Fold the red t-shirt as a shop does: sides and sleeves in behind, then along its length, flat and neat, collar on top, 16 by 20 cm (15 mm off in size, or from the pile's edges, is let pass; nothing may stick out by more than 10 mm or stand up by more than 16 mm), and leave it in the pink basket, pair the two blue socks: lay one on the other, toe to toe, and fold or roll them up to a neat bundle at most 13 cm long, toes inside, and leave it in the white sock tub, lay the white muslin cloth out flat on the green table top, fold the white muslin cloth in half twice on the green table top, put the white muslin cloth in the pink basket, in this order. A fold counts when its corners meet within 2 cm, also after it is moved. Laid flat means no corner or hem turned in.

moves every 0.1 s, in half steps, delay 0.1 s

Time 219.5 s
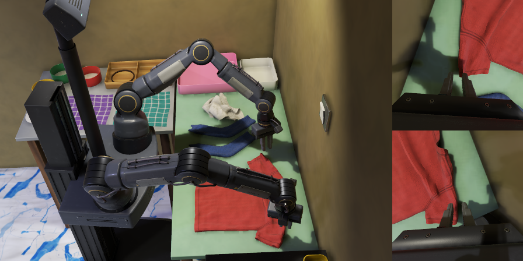C543 R556829474513598514592493462018e480734464 L551829568508599490409504459031e487725600

R473470510498530496519 L482472478505468492506e482462474
R463476513498530496500 L474478472505470492500
R459480515498528496503 L470482471504472494503
R463486515498524498500 L474488474502476496500
R471492512498518500500 L480492478502482496500
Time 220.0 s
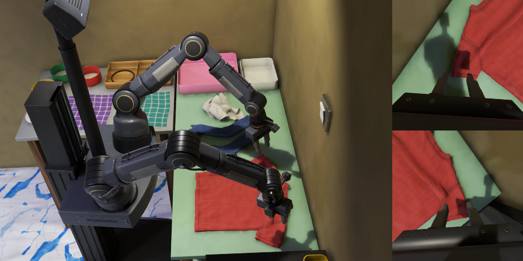C543 R548824477519598508579490440040e473720468 L546824562516599496423510437040e482716592

R481496506500510500500 L487496489502490498500
L494498496
hold
hold
R483496511500504502500 L496496502498494500500
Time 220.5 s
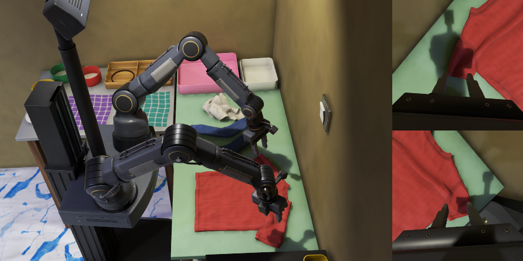C543 R546824478520598508577490437040e472718469 L545824560517598498426512434040e482714589

R466494525498510504500 L494492503496486502500
R449492540498516504500 L492490505494478502500
R438492551498522506500 L490492505494472503500
R429490558499526508500 L488492505494466503500
R425492562497526508500 L490492505492464505500
